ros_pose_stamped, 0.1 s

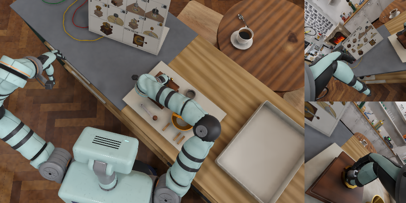R 577 -107 100, 0 -1 -100, 80 -60 1, 24, tips 13 20 104, 18 55 105, 3 58 105. L 445 247 371, 0 0 -100, -100 0 0, 81, tips 13 10 103, 18 -89 104, 3 -90 105. Base. Camera 184 -149 1073, 30 6 -95, 22 -98 0
right_pose: {position: {x: 0.5771, y: -0.1071, z: 0.0995}, orientation: {x: 0.895, y: 0.446, z: -0.001, w: 0.004}}
right_gripper: {position: 0.0238}
right_thumb: {thumb_x: 0.0130, thumb_y: 0.0197, thumb_z: 0.1044}
right_index: {index_x: 0.0176, index_y: 0.0546, index_z: 0.1049}
right_middle: {middle_x: 0.0034, middle_y: 0.0575, middle_z: 0.1055}
left_pose: {position: {x: 0.4451, y: 0.2468, z: 0.3712}, orientation: {x: 0.707, y: -0.707, z: 0.000, w: 0.001}}
left_gripper: {position: 0.0806}
left_thumb: {thumb_x: 0.0127, thumb_y: 0.0103, thumb_z: 0.1033}
left_index: {index_x: 0.0178, index_y: -0.0890, index_z: 0.1043}
left_middle: {middle_x: 0.0034, middle_y: -0.0895, middle_z: 0.1053}
base: {forward: 0.0000, left: 0.0000, turn_left: 0.000}

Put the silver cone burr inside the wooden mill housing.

right_pose: {position: {x: 0.5772, y: -0.1068, z: 0.0998}, orientation: {x: 0.895, y: 0.446, z: 0.000, w: 0.004}}
right_gripper: {position: 0.0088}
right_thumb: {thumb_x: 0.0130, thumb_y: 0.0247, thumb_z: 0.1034}
right_index: {index_x: 0.0176, index_y: 0.0526, index_z: 0.1039}
right_middle: {middle_x: 0.0034, middle_y: 0.0545, middle_z: 0.1045}
left_pose: {position: {x: 0.4452, y: 0.2470, z: 0.3712}, orientation: {x: 0.707, y: -0.707, z: 0.000, w: 0.001}}
base: {forward: 0.0002, left: -0.0001, turn_left: 0.000}
